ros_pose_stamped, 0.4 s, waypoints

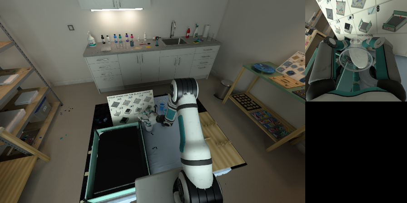R 659 88 155, 65 61 -46, -34 -31 -89, 61, tips 0 -38 146, 36 -12 146, 23 32 146, -22 31 146, -36 -12 146. Base. Camera 23 168 961, 70 -16 -70, -23 -97 0
pose: {position: {x: 0.6587, y: 0.0882, z: 0.1554}, orientation: {x: -0.781, y: 0.343, z: -0.207, w: 0.479}}
gripper: {position: 0.0608}
thumb: {thumb_x: 0.0000, thumb_y: -0.0380, thumb_z: 0.1463}
index: {index_x: 0.0358, index_y: -0.0117, index_z: 0.1461}
middle: {middle_x: 0.0227, middle_y: 0.0317, middle_z: 0.1462}
ring: {ring_x: -0.0225, ring_y: 0.0309, ring_z: 0.1460}
little: {little_x: -0.0361, little_y: -0.0115, little_z: 0.1461}
base: {forward: 0.0000, left: 0.0000, turn_left: 0.000}

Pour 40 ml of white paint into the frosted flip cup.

pose: {position: {x: 0.6574, y: 0.0864, z: 0.1515}, orientation: {x: -0.758, y: 0.332, z: -0.223, w: 0.515}}
gripper: {position: 0.0460}
thumb: {thumb_x: 0.0000, thumb_y: -0.0324, thumb_z: 0.1446}
index: {index_x: 0.0274, index_y: -0.0089, index_z: 0.1434}
middle: {middle_x: 0.0174, middle_y: 0.0234, middle_z: 0.1438}
ring: {ring_x: -0.0177, ring_y: 0.0246, ring_z: 0.1439}
little: {little_x: -0.0281, little_y: -0.0088, little_z: 0.1439}
base: {forward: 0.0001, left: 0.0000, turn_left: 0.000}
